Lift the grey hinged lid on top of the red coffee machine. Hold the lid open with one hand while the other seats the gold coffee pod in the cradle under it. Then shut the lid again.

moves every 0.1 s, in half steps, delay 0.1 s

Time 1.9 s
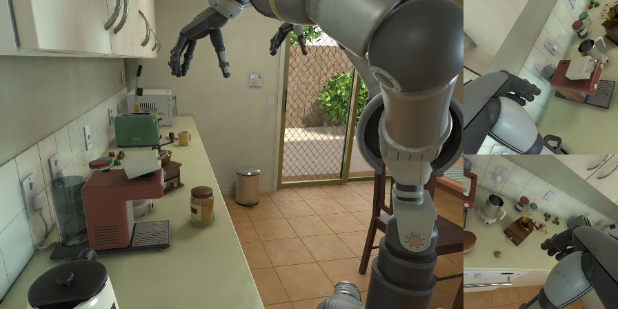C519 R543499492500600500409500542081t513490603i518589604m503590605r489590602l476588586e607485543 L487511402500600500591500458081t513510603i518411604m503411605r489410602l476412586e549502334

hold
Rm500499500
Ri498500500m500484499r500491501l500498501
Ri496500500m500463488r500464495l502480506
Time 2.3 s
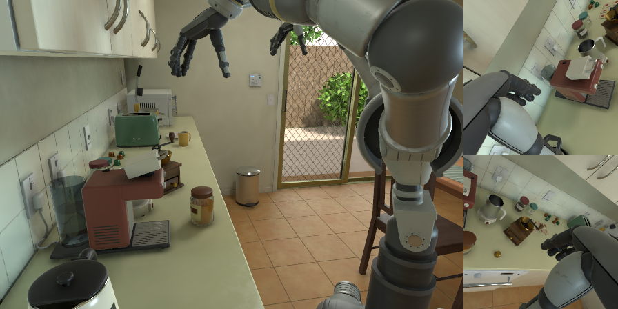C519 R543499492500600500409500542081t513490603i517589604m503585605r489588603l476587586e607485543 L487511402500600500591500458081t513510603i518411604m503411605r489410602l476412586e549502334

Ri496500500m501453468r502447473l505455497
Ri497500500m502466463r502458456l506449473
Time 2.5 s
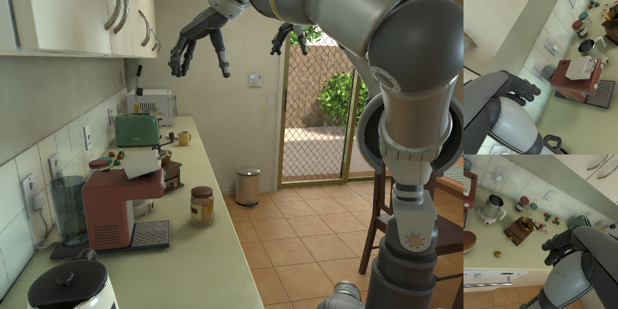C519 R543499492500600500409500542068t513490603i514589604m504551592r489552595l478564591e607485543 L487511402500600500591500458081t513510603i518411604m503411605r489410602l476412586e549502334

Rr502481463l503469461
Rl502491469
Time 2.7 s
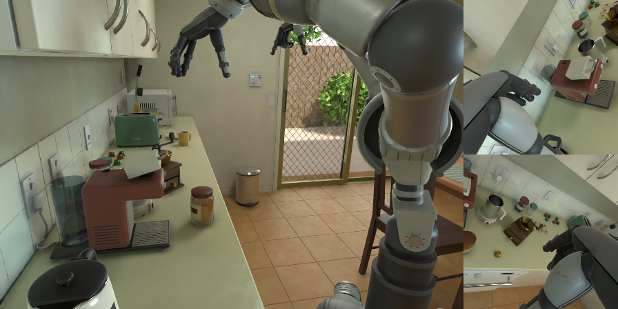C519 R543499492500600500409500542061t513490603i513589604m505537568r491533563l482532564e607485543 L487511402500600500591500458081t513510603i518411604m503411605r489410602l476412586e549502334

Rm500499495l500500489
Rm500500496r500501496l501500496
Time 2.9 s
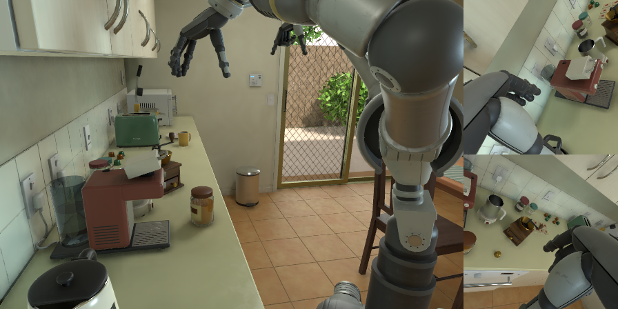C519 R543499492500600500409500542061t513489603i513589604m505536565r491533559l482532552e607485543 L487511402500600500591500458081t513510603i518411604m503411605r489410602l476412586e549502334

R495512503498500501500t500503501i500497501r500501497l500500498 L497506505501498502500t500497501i500503501m500504500r500504500l500503501
R484532510495502503500t500507501i500493501 L494514510503496505500t500493501i500507501m500507500r500507500l500505503
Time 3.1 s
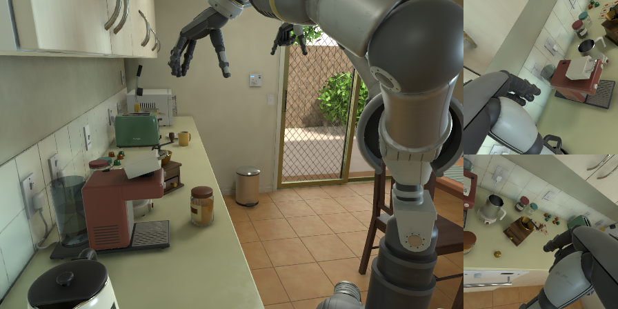C519 R543500492500600499409500542060t513490603i513588604m505537563r491534556l482532551e606485544 L486511402499600500591501459081t513510603i518412604m503411605r489411602l477413586e549502334

R473558522489504507500t500510501i500491501 L491526519506496509500t500490501i500510501m500510500r500510500l500507504
R460580529486506510500t500511500i500490500 L487536528509492510500t500489500i500510500m500511500r500510500l500506503
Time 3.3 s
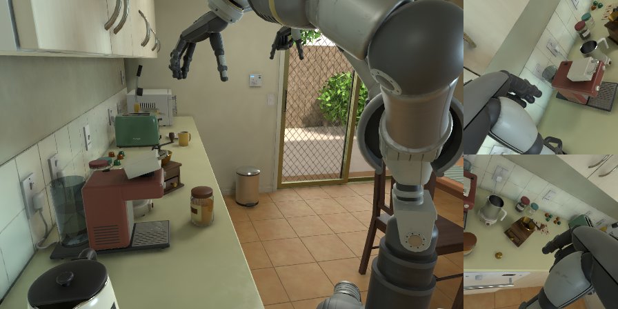C519 R541504493498600497410499543053t513494604i513583605m505537563r491534556l482533551e606487545 L486513403497600502592503460077t513505605i518417606m503416605r489415602l476416588e549502334

R455592533482506511500t500511500i500494500 L482546536510490514500t500490500i500510500m500511500r500511500l500506503
R455594533482506511500t500504500i500494500e505560542 L481550538512490515500t500490500i500510500m500511500r500511500l500507502
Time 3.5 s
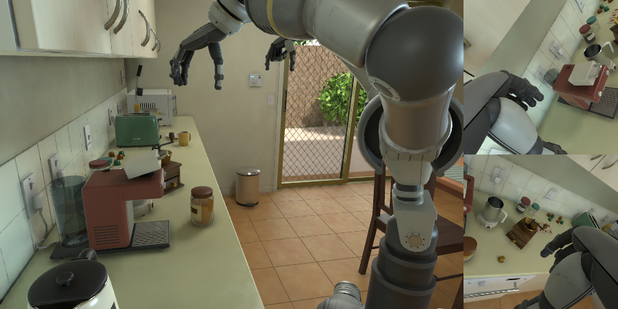C519 R535516497493599490411499545041t513503604i513576605m505537563r491534556l482533551e606496552 L483519408491599506593510464060t513497605i518425605m503425605r490424602l476421590e548505333

R457594532483506513500t500504500i500495500e508558537 L481552538513490517500t500489500i500511500m500511500r500511500l500509502
R457594532483506513500t500509500i500491500m500500499r500500499l500500499 L481552538513488517500t500488500i500511500m500511500r500511500l500510501
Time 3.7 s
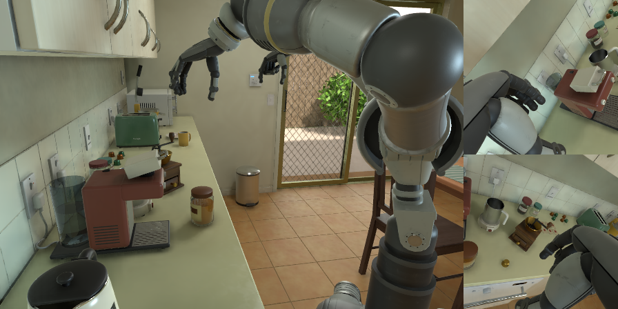C519 R531523499490598485412498547038t513505605i513574605m505537563r491534556l482533551e606499554 L482523411487599509593516467050t513492605i518430606m503430605r490429602l477426592e548506333

R455596533482506511500t500501500i500498500m500500499r501500500 L482554540513488517500t500489500i500511500m500511500r500511500l500508499
R453596533482506511500t500503500i500496500r501500500 L482548542513488517500t500490500i500506500m500505500r500505500
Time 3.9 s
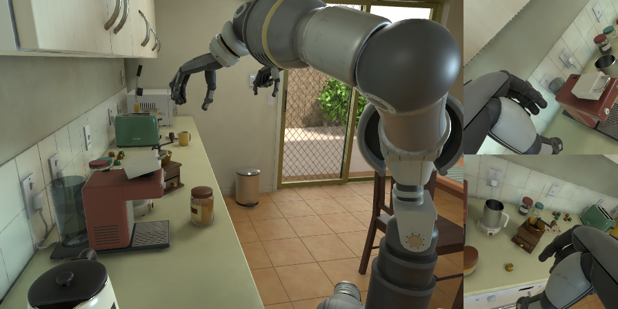C519 R526533503485597479413497549031t513510605i513569605m505537562r492534555l482533550e607506558 L479528415480597513593523472036t513485605i518437606m503437605r490436602l477433593e546507333

R455594533483508513500t500498500i500502500m500500501r500500501 L484546541513488517500t500497500i500506500m500505500r500505500l500505499
R457594532483508513500r499500500e505560519 L486542543513488517500t500497500i500503500r500504500
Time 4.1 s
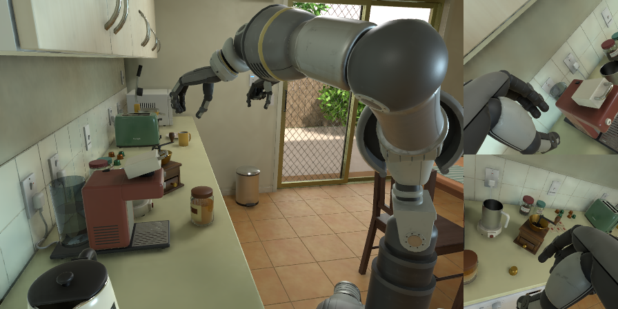C519 R521544506481594473414497551031t513509605i513568605m505537562r492534555l482533550e606513561 L477534420473595516593530478026t513479605i518441606m503441605r490440602l477436592e544507334

R454596531483506513500e505560517 L489540544513490517500t500496499i500504499r500503500l500505500
R453596533481506513500e501560512 L489538544513488517500t501488497i500507498m500504499
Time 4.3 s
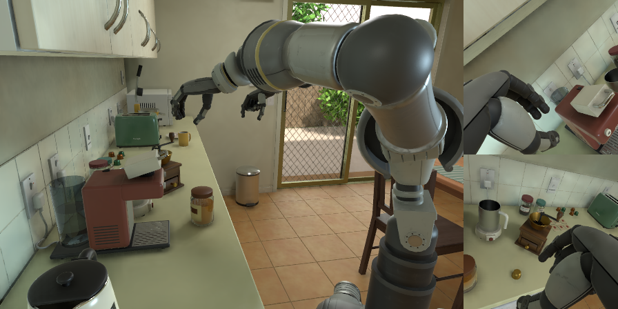C519 R515556510474590466416497554033t513508605i513570605m505537563r491534555l482533550e607523564 L475539426465591520591539484022t513478605i518444605m503443605r490444602l477440592e541505338

R454596531481508513500 L489534544513488517500t500499500i500501500m500501500
R454594531481508513500 L491530546513488517500i500498501
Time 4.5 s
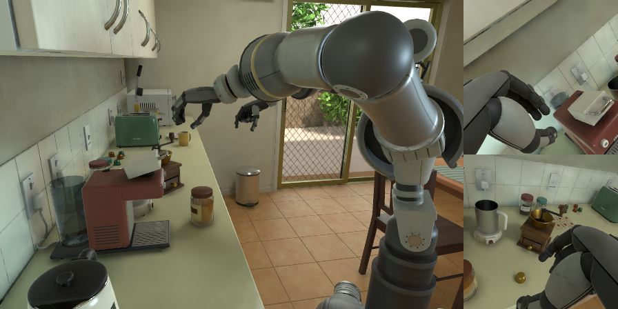C519 R511564512471587461417497556033t513508605i513570605m505537563r491534555l482533550e607526564 L474542429460589522589543489013t513472603i518448604m503445605r490444602l477441592e539504340

R454596531481508513500 L494528547513488517500
R454596531481508513500 L494526549513488517500i500498500
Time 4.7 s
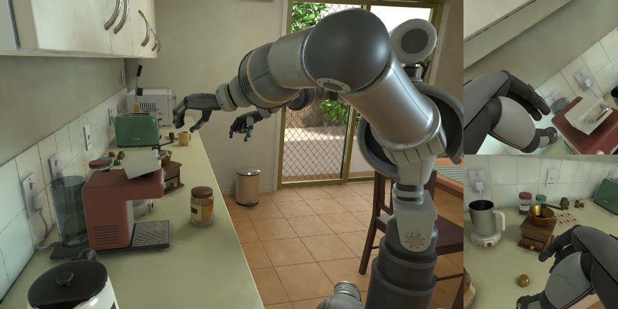C519 R506574515465583456419497558033t513508605i513570605m505537563r491534555l482533550e606533565 L473545434453585524587549495018t513476604i518446605m503445605r490444602l477442592e535503345

R454596531481506513500 L494524549513488517500
R454594531481506513500 L496522549513490517500
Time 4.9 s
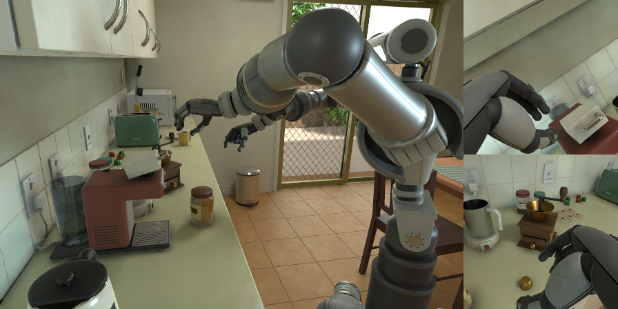C519 R501584518460578451421498561033t513508605i513570605m505537563r491534555l482533550e605540565 L473548440447581525584555501020t513476604i518445605m503445605r490444602l477442592e530501352

R454594529481508513500 L497522544512490515500
R451594527481508513500 L496520540512490513500
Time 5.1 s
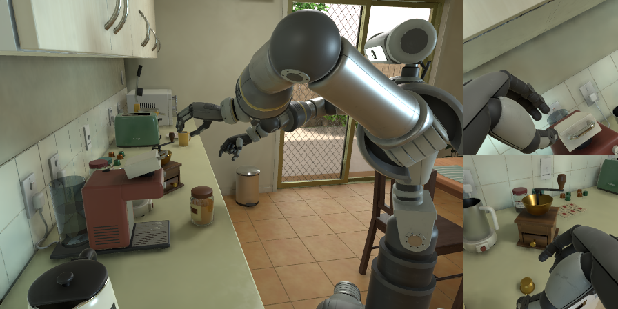C519 R494597522454571446423499563033t513508605i513570605m505537563r491534555l482533550e603552563 L472550446439575527579561508020t513477604i518444605m503445605r490444602l477442592e523501363

R459582525482506511500 L497516534509492512500e468514552
R470562520488506509500e491534488 L498512525506494509500e476520535
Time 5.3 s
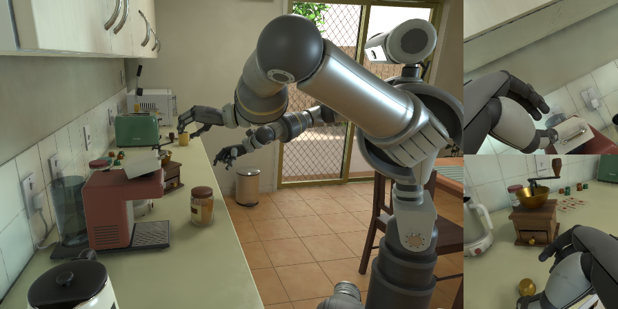C519 R489606525451565442424500565033t513508605i513570605m505537563r491534555l482533550e601559561 L471552450435571528576564513020t513477604i518444605m503445605r490444602l477442592e520503369

R482534511493504506500e495536487 L499506513503496505500e484516519
R492512502e502526491 L501502504
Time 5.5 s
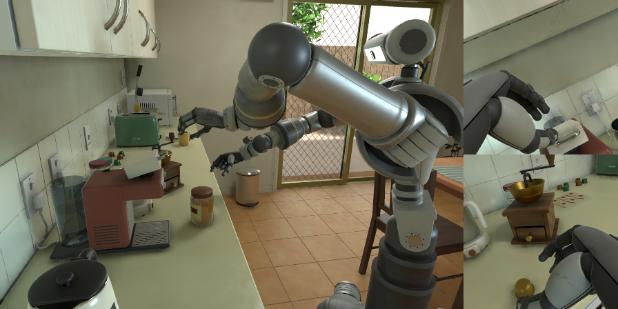C519 R488610526448562441425500566033t513508605i513570605m505537563r491534555l482533550e600560560 L471553452434570528574565515020t513477604i518444605m503445605r490444602l477442592e518504370

hold
hold
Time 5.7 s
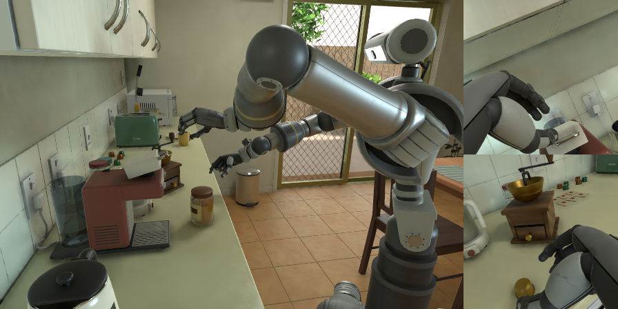C519 R487611526448562441425500566033t513508605i513570605m505537563r491534555l482533550e600564559 L471553452433569528574566515020t513477604i518444605m503445605r490444602l477442592e518505371

hold
hold
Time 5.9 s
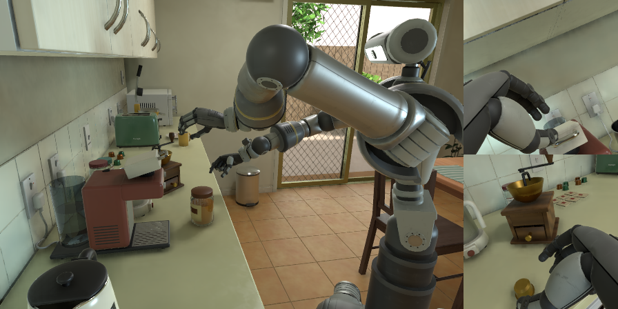C519 R487611526448562441425500566033t513508605i513570605m505537563r491534555l482533550e600564559 L471553452433569528574566515020t513477604i518444605m503445605r490444602l477442592e518505372

R493508498t500502500i500498500 L487514499501500504500
R486516495t500504500i500496500m500500499 L472528497500500506500
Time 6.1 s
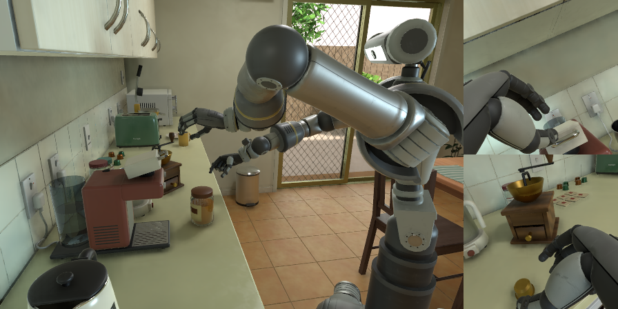C519 R487611526448562441425500566033t513508605i513570605m505537563r491534555l482533550e599564559 L470554452432568528573566515020t513477604i518444605m503445605r490444602l477442592e517505372

R477526492t500512499i500488499m500500498r500500498l501501499e483530484 L460540498500500508500
R472530489t500501500i500499500m500500499r501500500l501500500 L459540501501500510500
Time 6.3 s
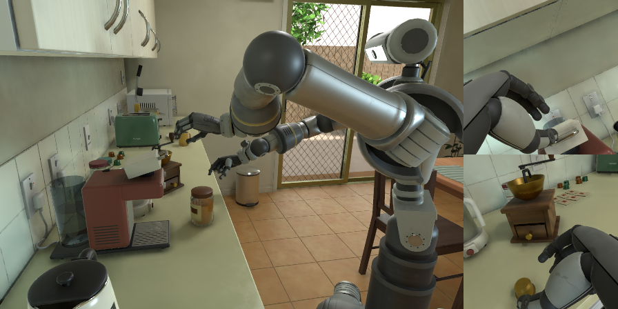C519 R484613525448562441425500566026t513513605i513565605m505537562r491534555l482533549e598567557 L466558451430566528571569515020t513477604i518444605m503445605r490444602l477442592e516508373

R474534488m500500501r500500501 L466536503500500508500
R472530489m500500501r500500501l500500501e478534473 L470530506500502506500
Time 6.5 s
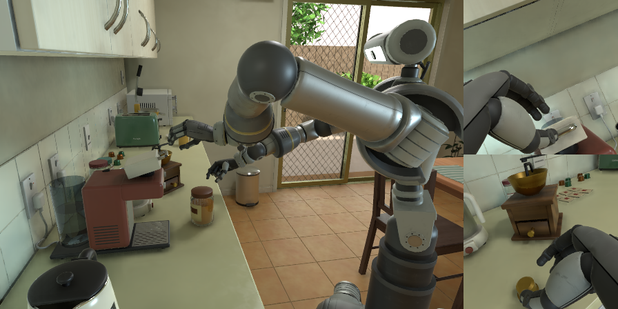C519 R481617524448562441425500566026t513513605i513566605m505537562r492534555l482533549e595570555 L462562452428564528569571515020t513477604i518444605m503445605r490444602l477442592e514511375

R474532486e478534471 L475526507
R474534488 L477524508501500504500
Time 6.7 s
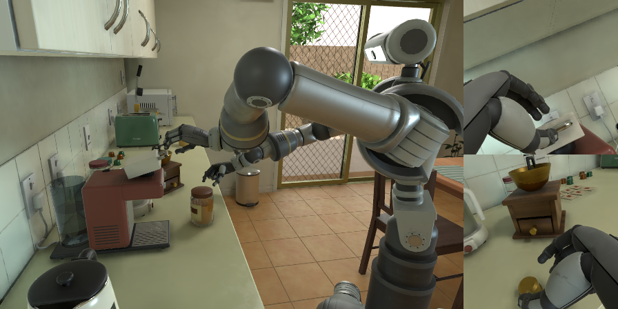C519 R479620523448562441425500566028t513511605i513567605m505537562r492534556l482533550e594572553 L460564452428563528568572514020t513477604i518444605m503445605r490444602l477442592e513512376

R477526492 L482520509
R484520494 L485514506
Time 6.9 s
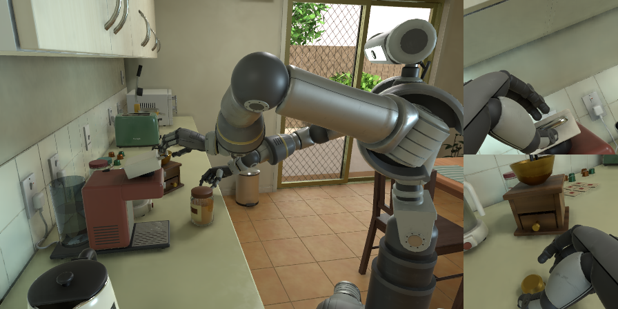C519 R476623522448562441425500566029t513511605i513567605m505537562r492534556l482533550e591575550 L458567453427562528567573515020t513477604i518444605m503445605r490444602l477442592e512514377

R491510496 L492506502
L498502501
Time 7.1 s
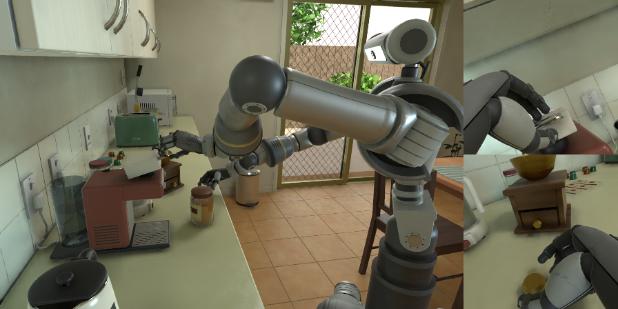C519 R475625521448562441425500566029t513511605i513567605m505537562r492534556l482533550e589576548 L456568454427562528567573515020t513477604i518444605m503445605r490444602l477442592e511515379

hold
hold
R500506500t500503500i500498500 L498502501t500498500i500501500m500502500r500502500l500502500
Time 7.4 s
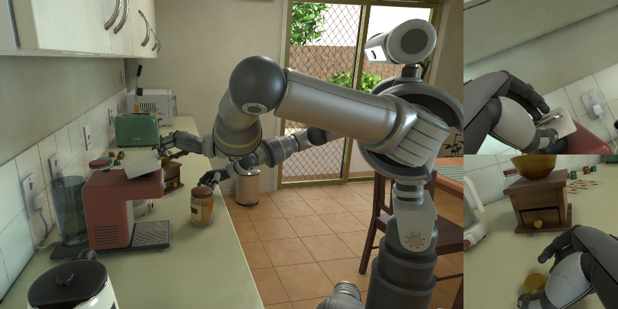C519 R475625521448562441425500566029t513511605i513567605m505537562r492534556l482533550e588576548 L456568454427562528567573515020t513477604i518444605m503445605r490444602l477442592e511516379

R498512499t500506500i500495500 L496504501t500495500i500505500m500505500r500505500l500505500
R497516497e499518488 Lm500505500r500505500
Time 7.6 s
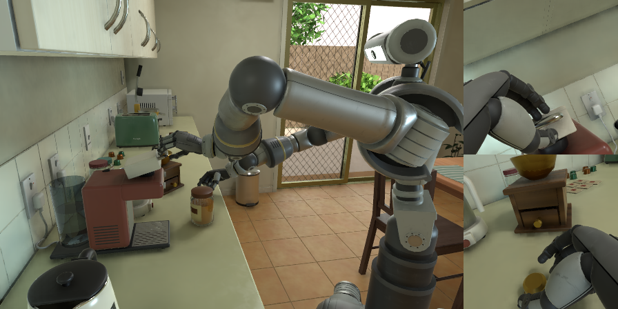C519 R475626521448562441425500566027t513512605i513566605m505537562r492534556l482533550e588577547 L456568454427562528567573515018t513476604i518445605m503446605r490445602l477443592e511516379

R497514497t500505500i500495500e501520487 Lt500495500i500505500m500505500r500501500l500505500
R499510496t500504500i500495500e500512494 L500500500t500496500i500505500m500505500r500499500l500505500
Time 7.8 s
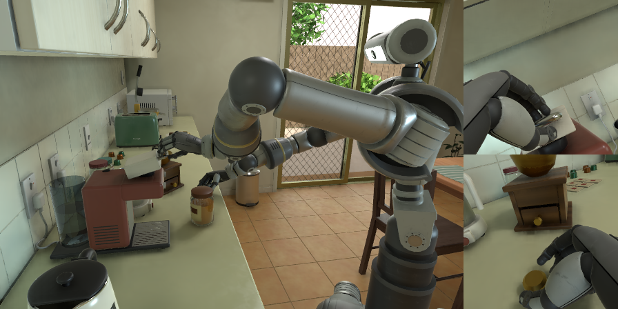C519 R474627521448562441425500566022t513515605i513564605m505537562r492534556l482533550e588578547 L456569454427562528567573515012t513473605i518448605m503449605r490447602l477446592e511516379

Rt500504500 Lt500496500i500505500m500505500l500505500
Rt500502500i500498500 Li500501500m500506500l500505500
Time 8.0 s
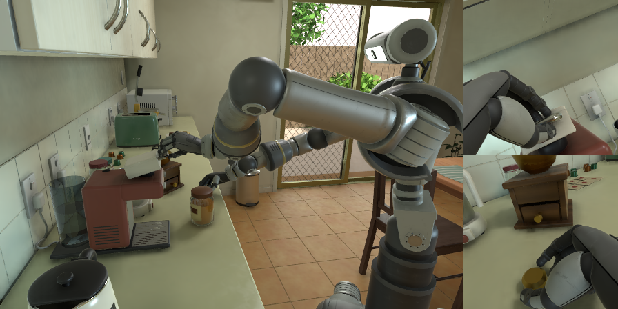C519 R474628520448562441425500566020t513517605i513562605m505537562r492534556l482533550e588579546 L456568454427562528567573515008t513471605i518450606m503451606r490447602l477449592e511516379

Rt500506499i500494499m500500499r500500499l500500499 Lt500497499i500502499m500501499r500501500l500506500
R501496502t500511498i501490498m500500497r500500497l500500498 L500498500t501492497i500504498m500501498
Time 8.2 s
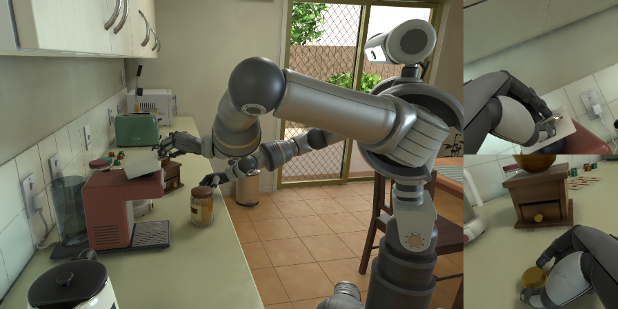C519 R474628520448562441425500566019t513517605i513561606m505537562r492534556l482533550e588579546 L456569454427562528567573515006t513471605i518451606m503453606r490446602l477452592e511516379

R501478502t500512497i501489497l501500498 L496488499501500496500t501487496i500507498m500502498r500502499
R500456500t501513497i502487497m500500497l501500498 L491474498502500493500t501487495r500502499
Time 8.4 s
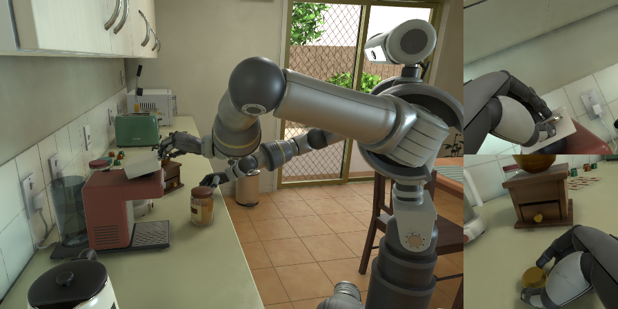C519 R474628520448562441425500566018t513518605i513561605m505537561r492534554l482533549e588579546 L455569454427562528567573515006t513470605i518451605m503453606r490447602l477455592e511516379

R498438494i501487497m500500497r500500498l501500498 L487460497504500491500
R497432488r500500498 L481456497505500488500
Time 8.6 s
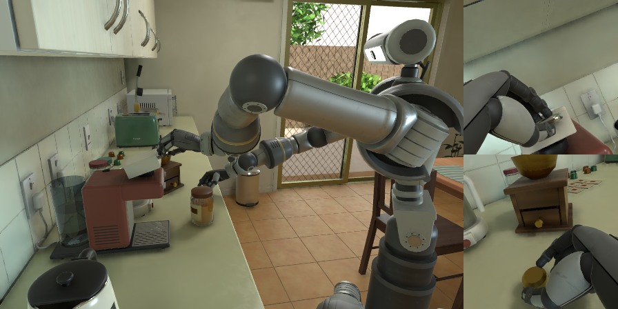C519 R474624521448562441425500566017t512519604i513560605m505537559r492534553l482533548e589577548 L455566454428564529569571515005t513469604i518452606m503453605r490448602l477456592e512514378

R493426473m500500497r500500498l500500498 L474454496507500486500t501489496i499507497m500503498
R490420455 L470458496507500486500
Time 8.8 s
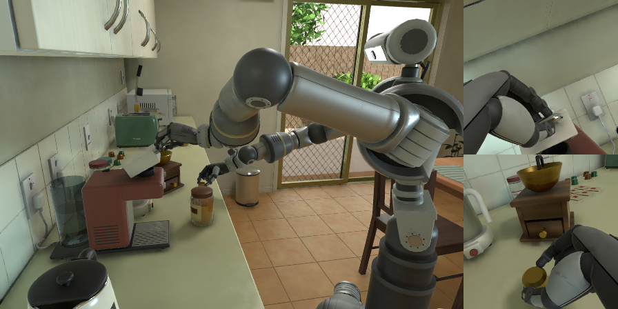C519 R474615519448562441425500566017t513519604i512560605m505537557r492534551l483533546e588572550 L452560453432567530573566517004t513469604i518451606m503453605r490449602l477456592e514511374

R487416441m500500498r500500498l500500498 L465460495507500486500
R485418434500498500500m500500498r500500498 L463462493505502486500
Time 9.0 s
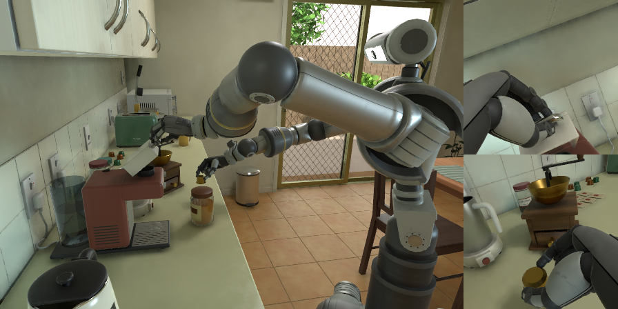C519 R473608515448562441425500566017t513519604i512560605m505537556r492534551l482533546e587571550 L450557453435569532576563518004t513469604i518451605m503453605r490449601l477456592e515510373

R484416432 L461466492505502486500
R484414432 L459470492507500486500
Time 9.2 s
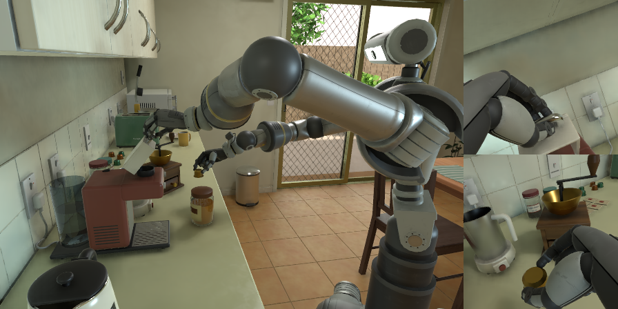C519 R471599508448562441425500566017t513519604i512560605m505537555r492533549l482533544e584568549 L446553452439572533579558519004t513469604i518451605m503453605r490449601l476456592e516508372

R484416430m500501499r500501499l500501499e458462480 L457472493507498486500
R482418430500498500500e455458477 L454476491505500486500
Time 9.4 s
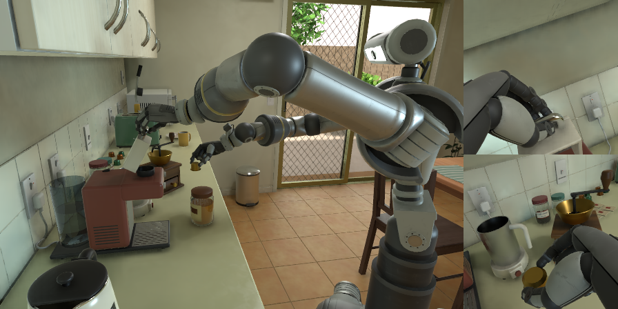C519 R470590501448562441425500566017t513519604i512560605m505537554r492533549l482533544e580565547 L442550451443574535582554521003t513468604i518451605m503454604r490449601l477456592e517507371

R479422427500496500500e453460469 L452480492505500486500
R476430424500494500500 L454486491507500488500
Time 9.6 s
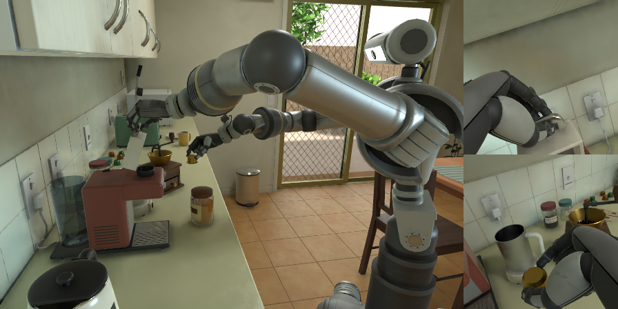C519 R467579491449562440424500565017t513519604i512560605m505538553r492534548l482534543e573559543 L436547450448577537585547522003t513468604i518451605m503454604r490449601l477456592e517506373

R467444422500494500500r499501499l500501499 L461490492506500490500m501501500
R459462422498494501500 L472494495504500493500
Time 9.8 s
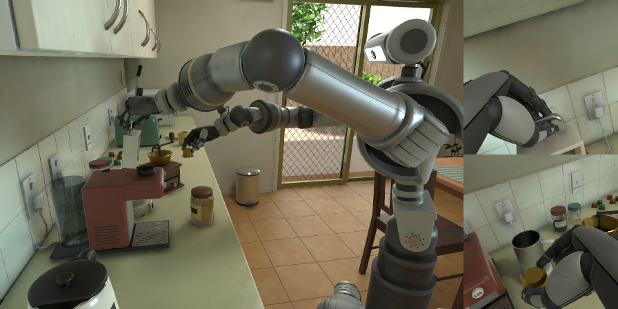C519 R464571482450562439423500563018t513519604i512560605m505538553r492534548l482534543e567555538 L431546449451578539587543523003t513468604i518451605m503454604r490449601l477456592e516506374

R451482424 L485494498
R450494428 L496496499
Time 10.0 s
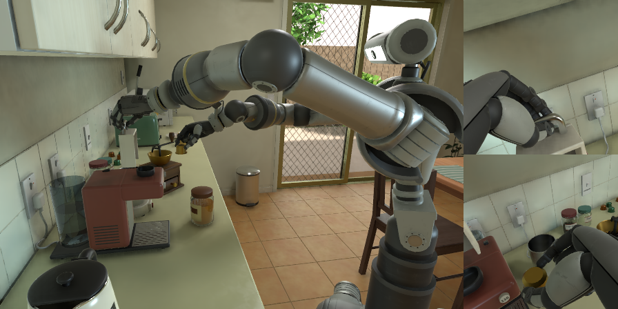C519 R461569476451562438422500562017t513519604i512560605m505538553r491535547l482535543e564554535 L429546449453579539588541524003t513468604i518451605m504454605r490449601l477456592e516506374

R458502441 L500496500500500500500
R466502457
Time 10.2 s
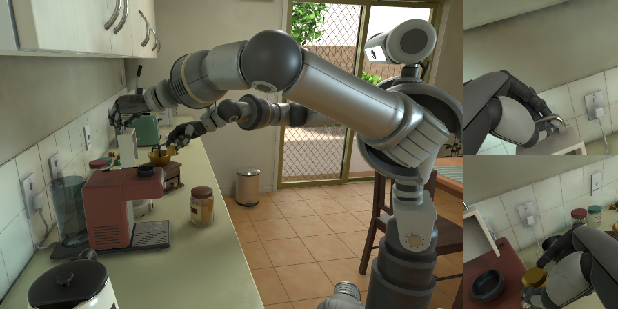C519 R455568468452561438421500562017t513519604i512560605m505538553r491535547l482535543e559553527 L428546449453579540588540524003t512468604i518451605m504454605r490449601l477456592e516506374

R482502478
hold
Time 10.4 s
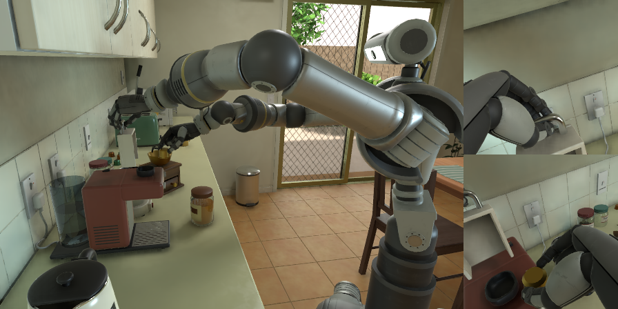C519 R451568462451561438421500562017t513519604i512560605m505538553r491535547l482535543e555553520 L428546449454579540588540524003t512468604i518451605m504454605r490449601l477456592e516506374

hold
hold
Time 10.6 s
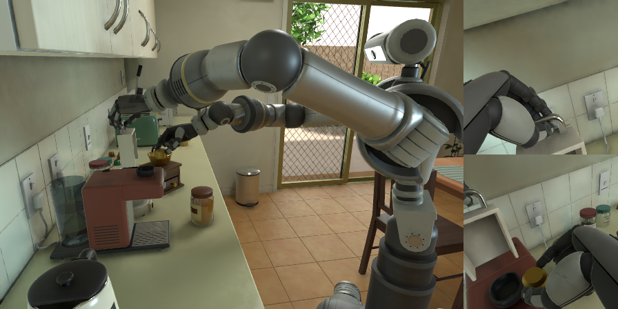C519 R451568462451561438421500562017t513519604i512560605m505538553r491535547l482535543e555553520 L428546449453579539588540524003t512468604i518451605m504454605r490449601l477456592e516506374

R490502484
R475504469
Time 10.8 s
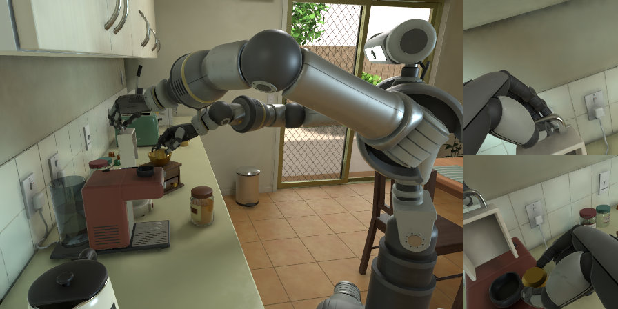C519 R450568461451561438421500562017t513519604i512560605m505538553r491535547l482535543e555553519 L428546449453579539588540524003t512468604i518451605m504454605r490449601l477456592e516506374

R468506459
R469508461e478484448
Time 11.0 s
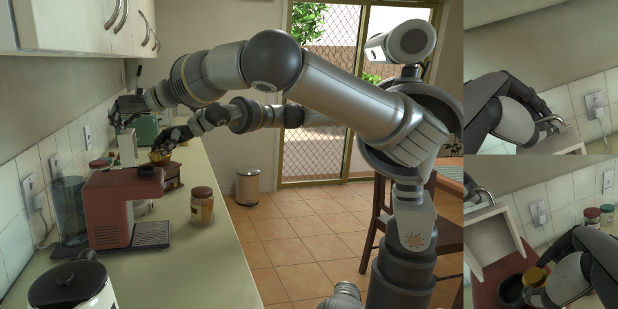C519 R447569458451561438421500562017t513519604i512560605m505538553r491535547l482535543e553552516 L428546449453579540588540524003t512468604i518451605m504454605r490449601l477456592e516506374

R474510465e482476455
R481512474e486478462
